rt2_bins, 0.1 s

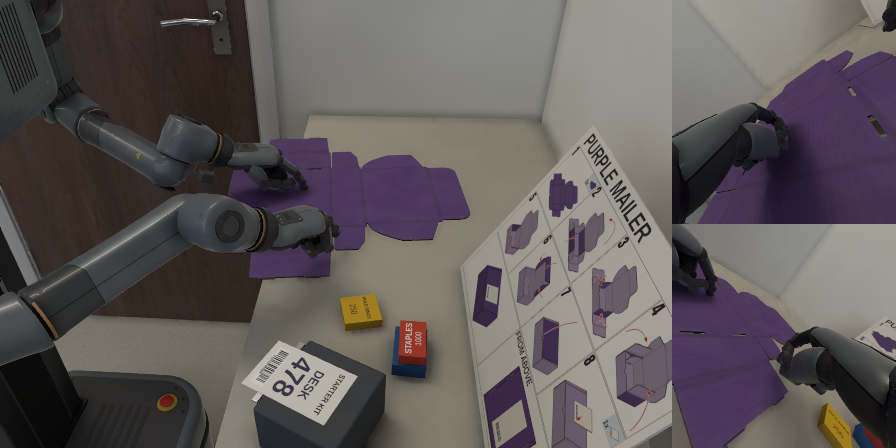R 538 20 811, 24 22 -94, 71 62 33, 0, tips 35 77 94, 29 102 123, 6 40 65, -13 38 59. L 442 245 781, 29 14 -95, -85 -42 -32, 0, tips 35 -77 94, 28 -96 125, 6 -40 65, -13 -38 60. Base. Camera 647 -687 1394, -8 80 -59, 100 8 -2

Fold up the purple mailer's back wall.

0 137 124 130 128 128 127 255 128 128 128 128 129 128 128 128 128 128 128 128 128 128 124 128 128 128 255 128 128 128 128 126 127 128 128 128 128 128 128 128 128 128
